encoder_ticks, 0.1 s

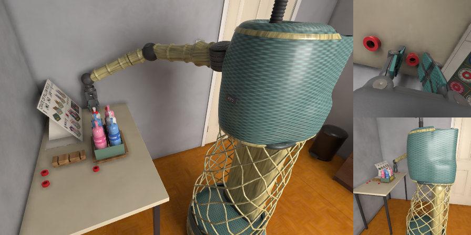R joints 75 72 78 55 101 65 -103, 664 -916 23, 1 0 -100, 100 -10 1, 44. Torso joints 735. Base. Camera 743 433 737, -44 -72 -54, -87 49 5
2905,2868,2932,2671,3193,2786,874,44,735,0,0,2048

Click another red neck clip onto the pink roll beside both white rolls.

2905,2866,2933,2668,3195,2787,872,44,735,0,0,2048
